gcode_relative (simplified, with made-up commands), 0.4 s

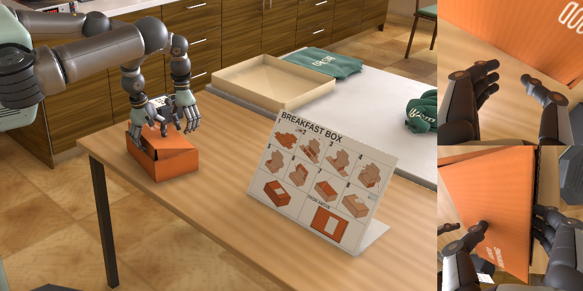R 505 30 112, 22 0 -98, -98 1 -22, 72, tips 0 -46 145, 23 43 147, 0 44 147, -23 44 147. L 664 94 87, -7 -19 -98, -38 91 -15, 35, tips 0 27 145, 23 -26 147, 0 -26 147, -23 -26 147. Base. Camera -99 -1433 1011, 44 74 -51, 86 -51 0

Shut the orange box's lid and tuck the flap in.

T1 G91 G1 X5.4 Y-7.9 Z6.6 A0.0 B6.4 C0.3 S61.7
T1 M100 (thumb) 0.0 -2.0 0.0
T1 M100 (index) 0.0 -0.3 0.1
T1 M100 (middle) 0.0 -0.6 0.2
T1 M100 (ring) 0.0 -0.1 0.0
T2 G91 G1 X5.8 Y76.4 Z42.3 A4.5 B-4.1 C-18.2 S47.5
T2 M100 (thumb) 0.0 2.1 0.0
T2 M100 (index) 0.0 -1.7 0.0
T2 M100 (middle) 0.0 -2.0 0.0
T2 M100 (ring) 0.0 -1.9 0.0
